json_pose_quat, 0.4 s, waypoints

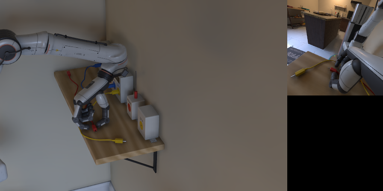R 469 -289 1, -14 -35 -93, -96 28 4, 11, tips 24 44 155, 25 90 157, 9 61 105, -14 57 93, -31 55 85. Base. Camera -364 -1525 1050, 56 64 -52, 76 -65 1
{"arm": {"position": [0.469, -0.289, 0.001], "rotation": [0.164, 0.591, -0.783, 0.099], "gripper": 0.011, "thumb": [0.024, 0.044, 0.155], "index": [0.025, 0.090, 0.157], "middle": [0.009, 0.061, 0.105], "ring": [-0.014, 0.057, 0.093], "little": [-0.031, 0.055, 0.085]}, "base": [0.000, 0.000, 0.000]}

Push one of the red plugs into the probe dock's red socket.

{"arm": {"position": [0.469, -0.290, -0.001], "rotation": [0.164, 0.592, -0.783, 0.099], "gripper": 0.006, "thumb": [0.024, 0.048, 0.155], "index": [0.025, 0.085, 0.157], "middle": [0.009, 0.062, 0.105], "ring": [-0.014, 0.057, 0.094], "little": [-0.030, 0.055, 0.084]}}
